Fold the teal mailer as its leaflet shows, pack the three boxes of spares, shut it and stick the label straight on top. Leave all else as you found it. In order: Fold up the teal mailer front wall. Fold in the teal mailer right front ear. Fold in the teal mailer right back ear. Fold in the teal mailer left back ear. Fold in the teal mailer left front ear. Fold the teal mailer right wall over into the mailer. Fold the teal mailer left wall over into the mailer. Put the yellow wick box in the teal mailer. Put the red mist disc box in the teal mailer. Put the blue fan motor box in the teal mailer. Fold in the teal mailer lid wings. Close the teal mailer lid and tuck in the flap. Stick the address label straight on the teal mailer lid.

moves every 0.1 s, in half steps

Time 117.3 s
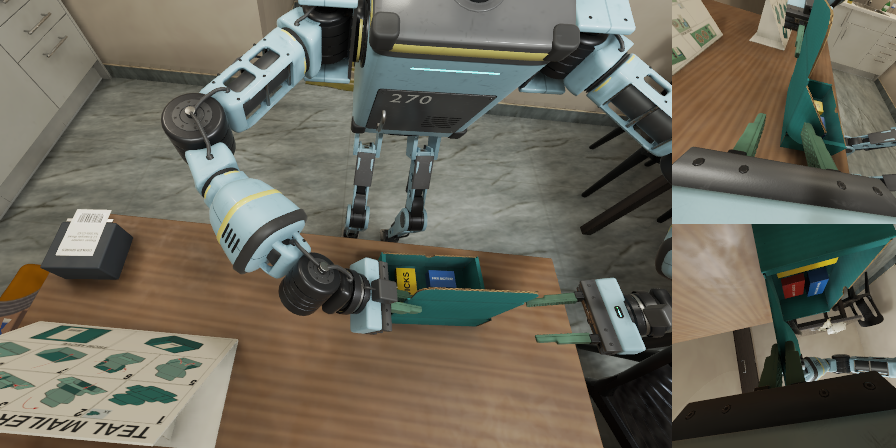C561 R543634287586550500501500600006e449595347 L593636283414550502502500600050e678602349

L471500524
L467500518e498496498
L465500518502500500496e498494496
L465500524e500496498
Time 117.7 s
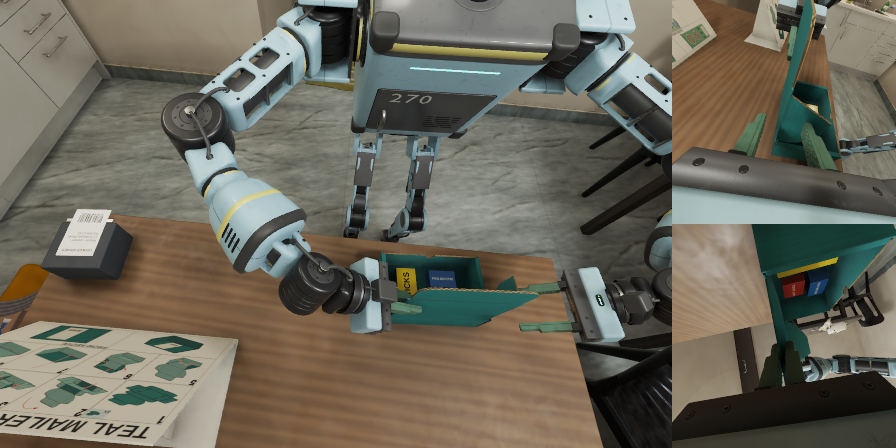C561 R543634287586550499501500600006e449595347 L586636287414550502503500600048e678601349

L465502522500500502494e498500498
L466498506
L468500496500500500491
L469500492
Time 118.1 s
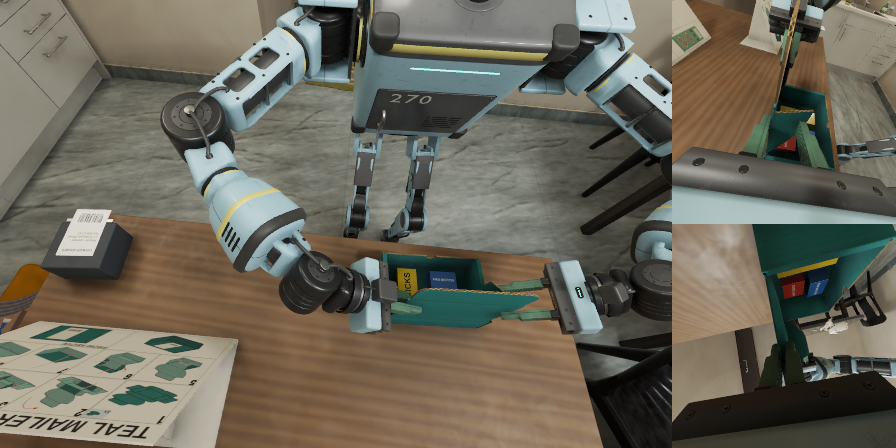C561 R543634287586550499502500600006e448595348 L579636289413550503503500600034e677601347

L471500490500500500487
L477500487
L481500489500500500490
L489500491500500500490
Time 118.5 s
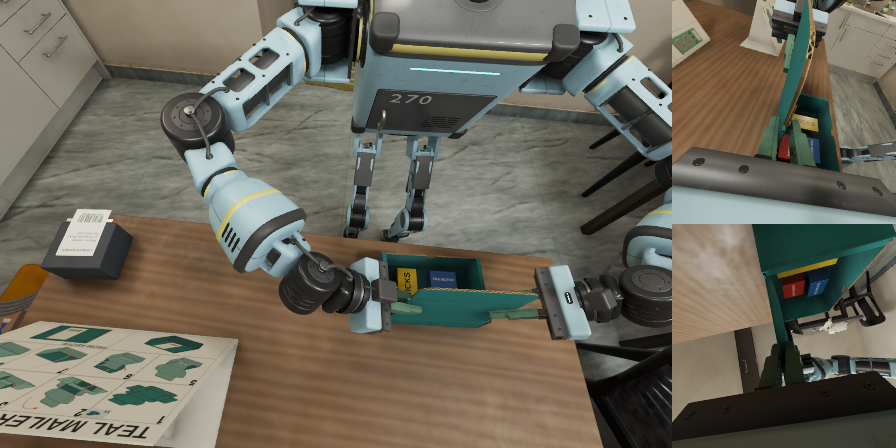C561 R543634287586550499501500600006e449595348 L574636287413550503503499600012e673602344

L494500496500500500494
L498500498500500500494
hold
hold
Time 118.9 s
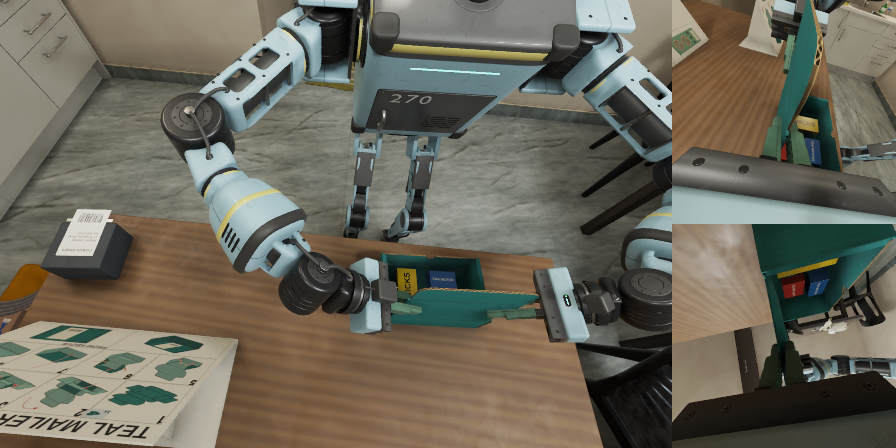C561 R543634287586550499502500600006e449595348 L574636287413550504504499600008e671602343

hold
hold
R498500504500502500518
R494500508500502500532
R485500511
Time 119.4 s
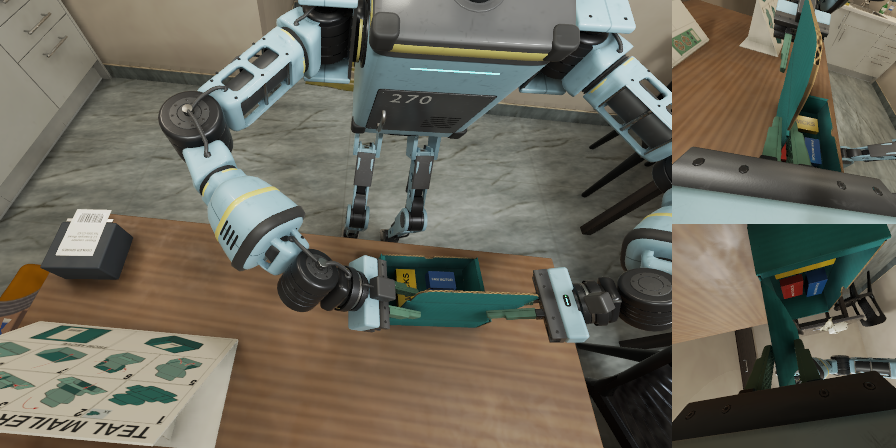C561 R542634288586550498502500600036e448595348 L574636287413550504504499600008e671602343

R477500513500500500517
R469500514
R465500510500500500504
R464500498
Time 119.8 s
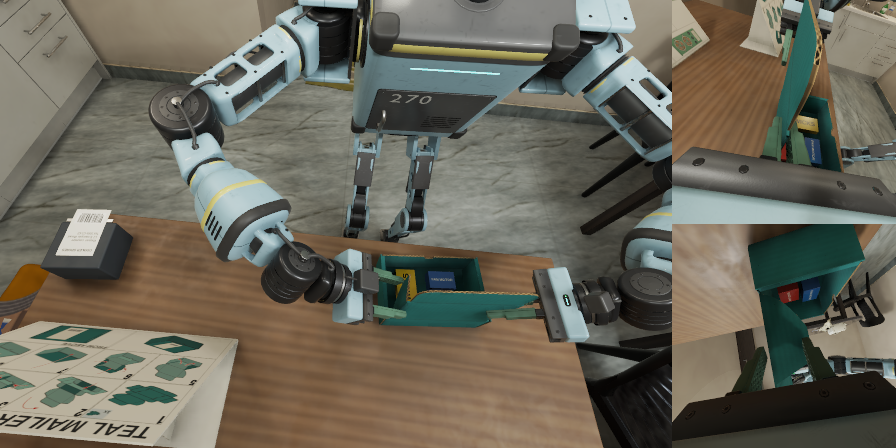C561 R535634291586550498502500600050e443595352 L574636287413550503503499600008e672602343

R463498486500500500490
R451478481500500506500
R443454479501500512500e492458502
R460444466501500524500
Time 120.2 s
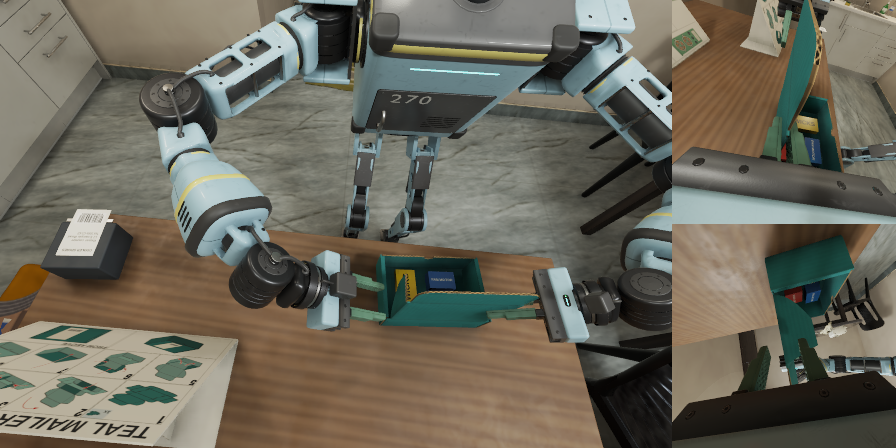C561 R525628286583556498503500600040e441591354 L574636287413550503503499600008e672602343

R485448455502500534500
R507450451500500538500
R515454455500500538500
R528460466500500538500
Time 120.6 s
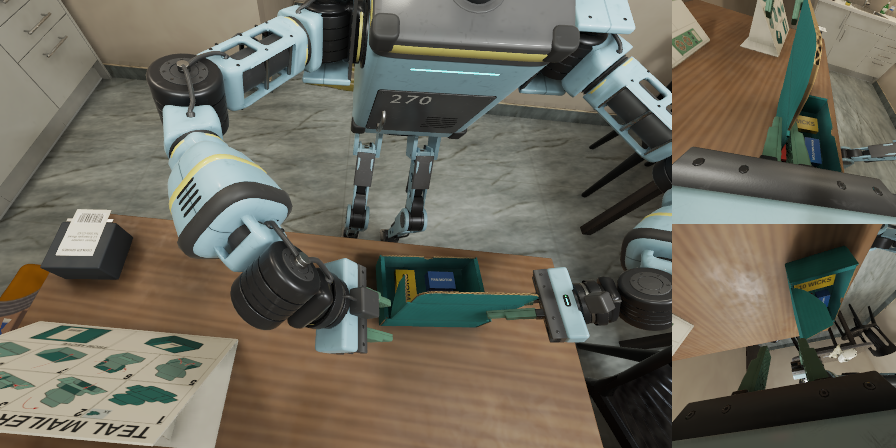C561 R526617276565576499502500600040e452577346 L574636287413550503503499600008e672602343

R543470477500500538500
R557476487500500538500
R566480494500500538500
R570484498500500538500
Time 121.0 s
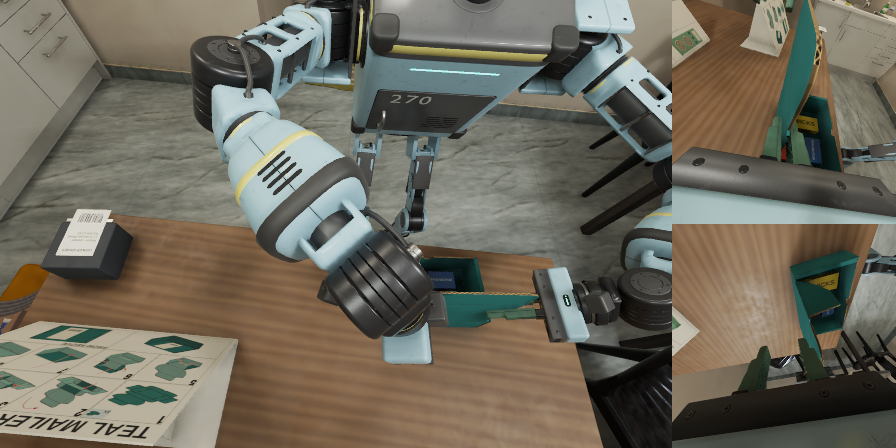C561 R539612274541591499502500600040e470566339 L574636287413550503503499600008e672602343

R570486498500500538500e613460483
R570490502500500538500e623466487
R570496504500500538500
R570502506500498538500
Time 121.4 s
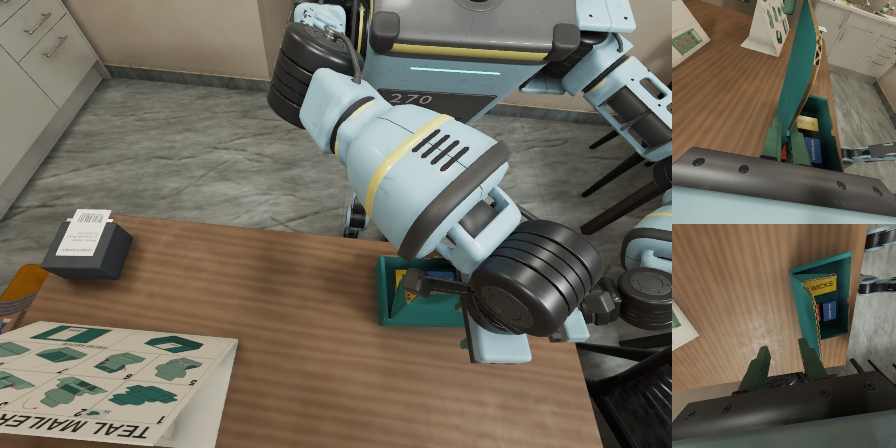C561 R554610275513599500503500600040e497559336 L574636287413550503503499600008e672602343

R567502508500498534500
R541502520499500522500
R514502527
R498502530
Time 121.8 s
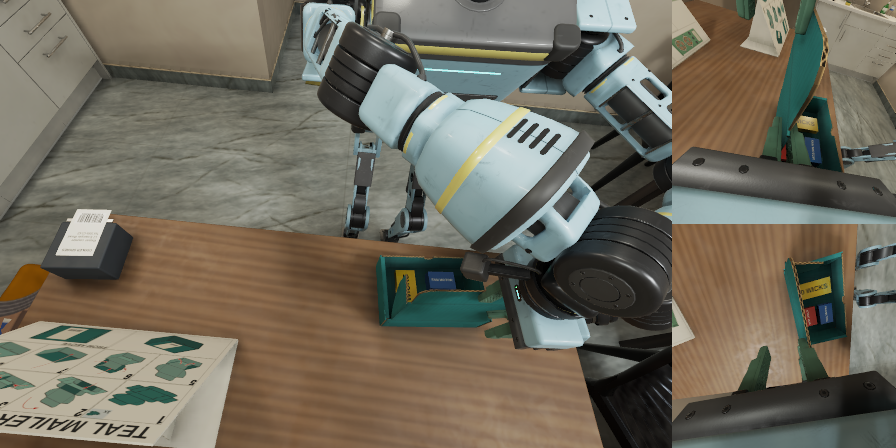C561 R562611278499600500502500600039e512559337 L574636287413550503503499600008e672602343

R498508534
R502516538 L502500498500498500500
R502522536
R502532530
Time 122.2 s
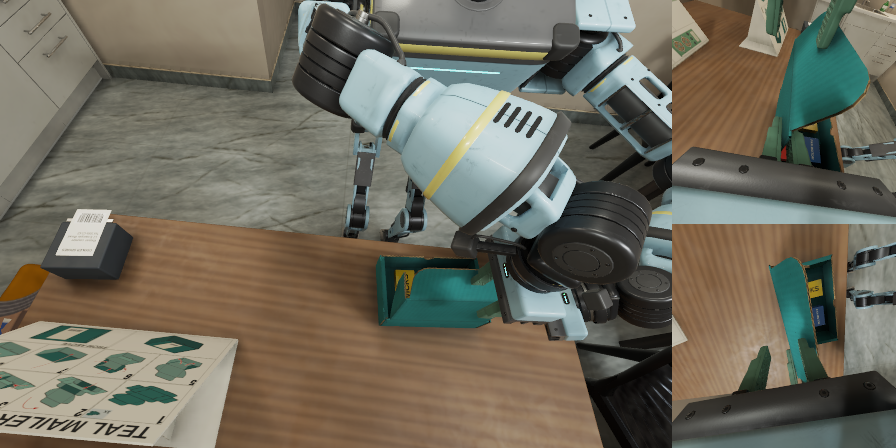C561 R561613286500600499503501600039e505555337 L574636287413550503504500600008e672602344

R501538524 L502500494
R503540516492500500500e482490505
R503536510482500499500
R502528506476500499500
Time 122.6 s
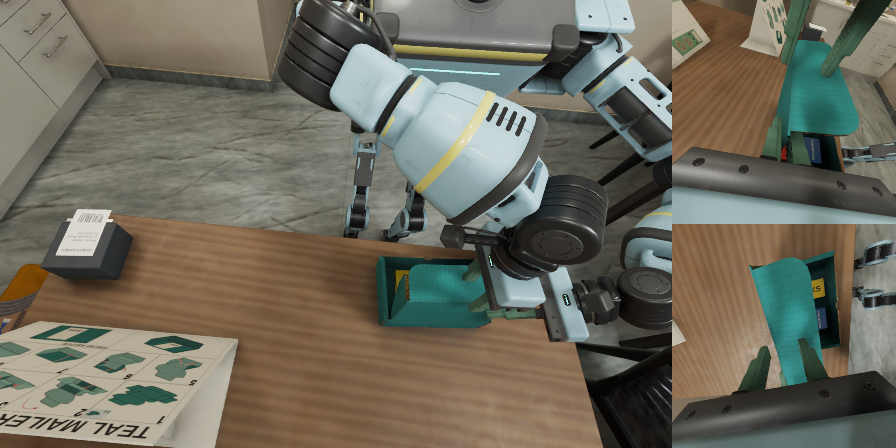C561 R562620289500600491503509600040e501553338 L574636287413550503503500600008e672602343

R500524500476500499500
R500520498478500499500
R500516496482500501500
R500512496490500501500
